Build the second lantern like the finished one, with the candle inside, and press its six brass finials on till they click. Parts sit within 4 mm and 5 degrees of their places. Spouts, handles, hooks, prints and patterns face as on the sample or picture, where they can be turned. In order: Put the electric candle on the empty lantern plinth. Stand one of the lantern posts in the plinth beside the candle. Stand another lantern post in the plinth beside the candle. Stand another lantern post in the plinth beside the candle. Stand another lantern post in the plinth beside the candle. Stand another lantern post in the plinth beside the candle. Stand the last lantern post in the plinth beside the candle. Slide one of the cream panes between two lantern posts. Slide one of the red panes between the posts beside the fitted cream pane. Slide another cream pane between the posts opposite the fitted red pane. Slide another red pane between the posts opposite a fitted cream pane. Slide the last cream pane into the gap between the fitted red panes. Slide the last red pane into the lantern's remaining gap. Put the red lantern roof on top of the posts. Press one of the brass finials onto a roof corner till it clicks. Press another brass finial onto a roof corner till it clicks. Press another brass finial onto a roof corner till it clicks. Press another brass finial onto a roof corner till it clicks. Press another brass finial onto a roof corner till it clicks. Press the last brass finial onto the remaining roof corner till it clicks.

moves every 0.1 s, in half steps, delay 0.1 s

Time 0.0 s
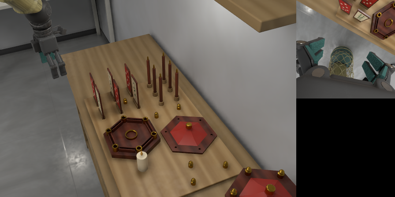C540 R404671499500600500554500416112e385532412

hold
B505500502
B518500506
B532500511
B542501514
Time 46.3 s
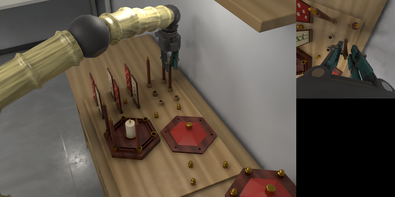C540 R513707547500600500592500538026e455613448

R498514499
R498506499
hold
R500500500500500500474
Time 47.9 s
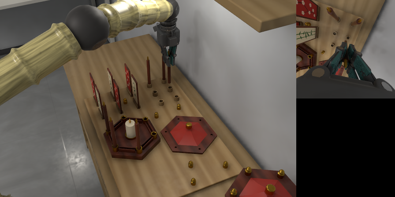C540 R511692538501600500592499538008e458594434

R474484396e520432402
R473488395
R473492395
R473492395
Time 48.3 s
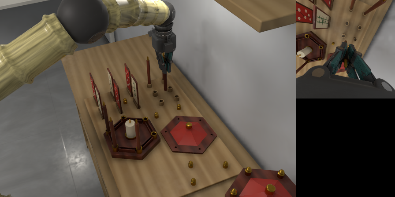C540 R506688516501600500592499538008e461579413

R474490393
R472492392e502460403
R472494392
R474498396
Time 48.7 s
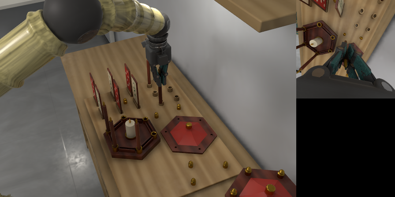C540 R500686493501600500592499538008e461569392

R476504401
R477514411
R482526433
R490534459e508510472
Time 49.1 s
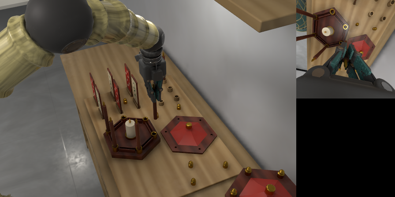C540 R495688472501600500592499538008e459564377

R494532482
R499524495
R500512500
hold
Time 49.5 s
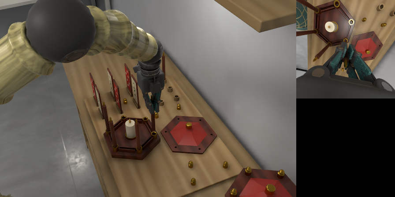C540 R495694468500600500592500538008e461567376

hold
hold
hold
R497504501
R498510499499500502500
